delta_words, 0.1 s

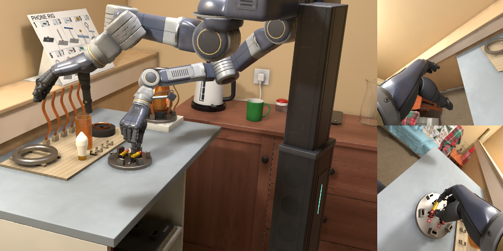R -150 578 1466, 0 100 -1, -36 -1 -93, 7, tips 15 37 124, 21 73 125, 6 45 65, -10 42 58, -21 41 52. L -283 315 1072, -20 98 2, 97 20 -11, 96, tips 15 12 123, 21 -106 124, 4 -106 125, -13 -107 122, -28 -104 102. Base. Camera 637, 1 32 95, 100 -4 0

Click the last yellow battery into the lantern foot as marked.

R left 1 down 9 away 1 tipaway 1 open 1t500500500i500500500m500500500r500500500l500500500 L right 0 B500500500
